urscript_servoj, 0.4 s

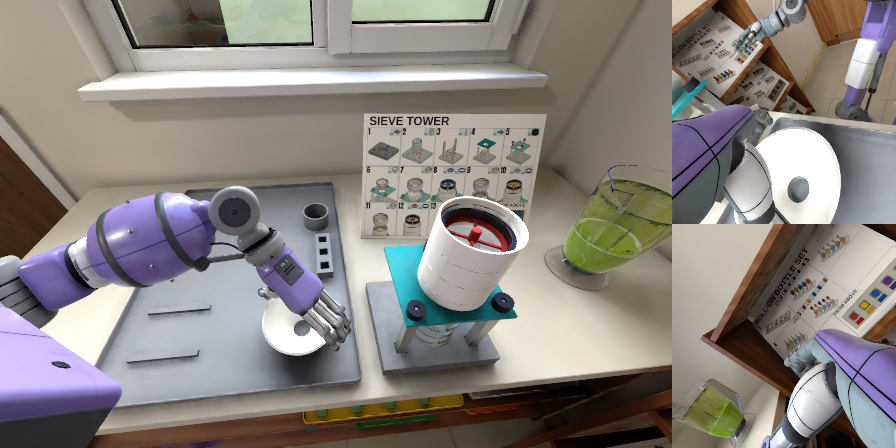R joints -38 16 4 130 67 41 43, 264 -315 94, 98 21 0, 21 -98 0, 96, tips 15 -12 123, 21 106 124, 4 106 125, -13 107 122. L joints 48 60 -30 120 94 -78 -60, 351 187 57, -1 0 -100, 17 99 0, 96, tips 15 36 106, 21 -130 107, 4 -131 108, -13 -131 105. Torso joints 397. Base. Head 24 43. Camera 173 34 502, 66 30 -69, 41 -91 0
servoj([-0.6614, 0.2778, 0.0772, 2.2724, 1.1638, 0.7187, 0.7463]) # right
rq_move(0) # right
set_thumb([0.015, -0.012, 0.123]) # right
set_index([0.021, 0.106, 0.124]) # right
set_middle([0.004, 0.106, 0.125]) # right
set_ring([-0.013, 0.107, 0.122]) # right
servoj([0.8322, 1.0510, -0.5197, 2.0996, 1.6325, -1.3634, -1.0452]) # left
rq_move(0) # left
set_thumb([0.015, 0.036, 0.106]) # left
set_index([0.021, -0.130, 0.107]) # left
set_middle([0.004, -0.131, 0.108]) # left
set_ring([-0.013, -0.131, 0.105]) # left
set_torso([0.397])
set_base([0.000, 0.000, 0.0000])
set_head([0.4198, 0.7576])

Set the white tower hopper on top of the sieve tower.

servoj([0.8257, 1.0473, -0.5239, 2.0916, 1.6243, -1.3573, -1.0542]) # left
set_ring([-0.013, -0.130, 0.105]) # left
